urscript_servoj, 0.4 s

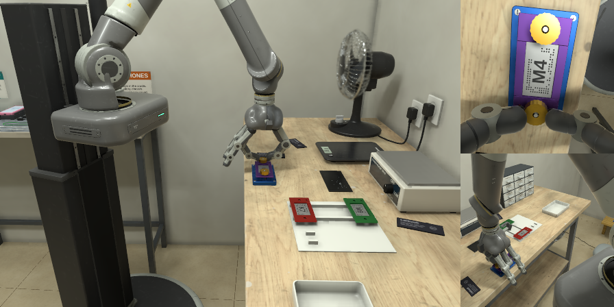R joints -54 33 -30 124 23 36 149, 445 204 39, 0 0 -100, -93 -37 0, 17, tips 0 -22 158, 30 110 167, 0 18 160, -30 110 168. Torso joints 823. Camera 705 -758 459, -33 87 -38, 94 35 -1
servoj([-0.9496, 0.5698, -0.5294, 2.1645, 0.4053, 0.6292, 2.5953])
rq_move(226)
set_thumb([0.000, -0.022, 0.158])
set_index([0.030, 0.110, 0.167])
set_middle([0.000, 0.018, 0.160])
set_ring([-0.030, 0.110, 0.168])
set_torso([0.823])

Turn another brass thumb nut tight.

servoj([-0.8492, 0.5487, -0.4090, 2.1563, 0.2671, 0.6037, 2.2184])
rq_move(216)
set_thumb([0.000, -0.027, 0.158])
set_index([0.030, 0.110, 0.168])
set_middle([0.000, 0.022, 0.160])
